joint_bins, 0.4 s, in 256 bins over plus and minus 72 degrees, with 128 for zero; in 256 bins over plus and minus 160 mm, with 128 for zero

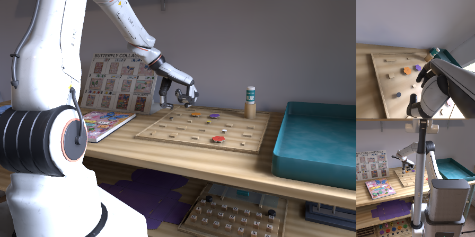R joints -32 23 98 -60 60 75, 646 232 62, -1 0 -100, 83 -56 -1, 25, tips 23 34 155, 24 99 156, 9 62 106, -14 57 94, -30 56 84. Torso joints 401. Base. Camera -88 -465 353, 69 66 -31, 68 -73 -4

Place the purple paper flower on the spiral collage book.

141 142 108 131 128 117 47 128 128 128 128 128 128 128 128 128 128 128 128 128 128 128 128 128 128 128
